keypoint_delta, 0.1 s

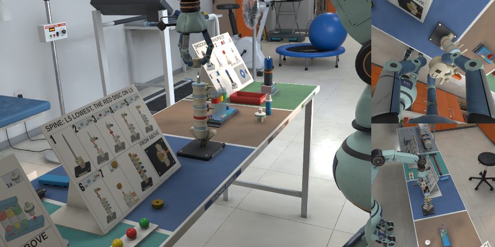R 12 260 1343, 2 100 4, 42 -4 90, 37, tips 0 -23 144, 28 11 146, -26 10 146. Base. Camera 590, -2 32 95, 100 5 0

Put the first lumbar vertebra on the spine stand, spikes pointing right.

R507500551506500514494500488t500500500i489498496m511498496 B500500500
